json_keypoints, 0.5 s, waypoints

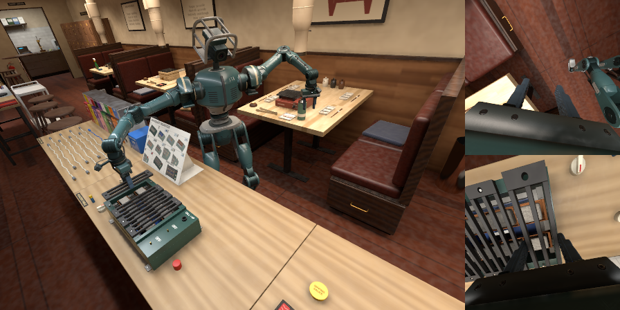R 455 -601 158, -1 0 -100, -88 -48 0, 58. L 223 536 222, -1 1 -100, -26 -97 0, 52. Base. Camera 1440 -334 814, -82 22 -54, 31 95 -9
{"right": {"points": [456.0, -601.3, 278.1, 489.5, -582.8, 157.9, 421.2, -619.7, 158.3]}, "left": {"points": [223.6, 535.1, 342.1, 213.6, 501.0, 222.0, 232.2, 570.6, 222.3]}, "base": [0.0, 0.0, 0.000]}

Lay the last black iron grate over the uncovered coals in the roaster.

{"right": {"points": [473.1, -598.7, 271.7, 503.6, -583.4, 151.6, 442.9, -615.5, 151.7]}, "left": {"points": [223.3, 535.5, 341.9, 213.3, 501.3, 221.8, 231.9, 570.9, 222.1]}, "base": [-0.2, -0.1, 0.000]}
